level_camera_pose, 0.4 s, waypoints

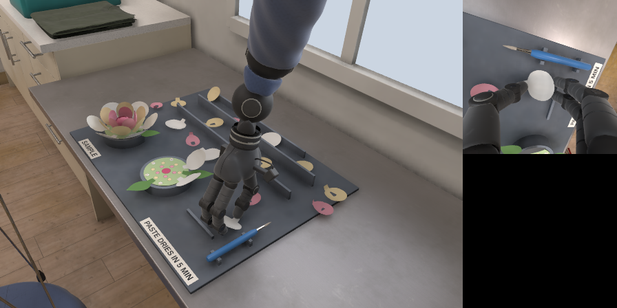R 11 596 578, -14 98 -16, -65 -22 -73, 45, tips 0 -35 177, 15 33 178, -15 33 178. Base. Camera 634, 2 60 80, 100 -3 0
R503649394486598484435478427045t500500500i500500500m500500500 B500500500

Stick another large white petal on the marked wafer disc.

R504649395489599488434483427033t500506499i500494499m500495499
